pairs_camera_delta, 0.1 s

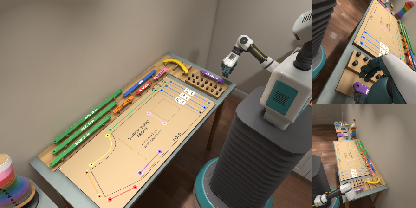R 473 -198 1736, -3 68 73, -71 50 -50, 32, tips 15 23 124, 24 71 125, 6 70 125, -10 40 66, -21 39 59. Base. Camera 1248, 0 -66 -75

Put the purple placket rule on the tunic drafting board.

position x=-3 y=-2 z=+6 rotation rx=-0.4 ry=+0.2 rz=-0.2 grip=+1 thumb thumb_x=+0 thumb_y=-1 thumb_z=+0 index index_x=+0 index_y=+0 index_z=+0 middle middle_x=+0 middle_y=+0 middle_z=+0 ring ring_x=+0 ring_y=+0 ring_z=+0 little little_x=+0 little_y=+0 little_z=+0 | base forward=+32 left=-4 turn_left=+2.6
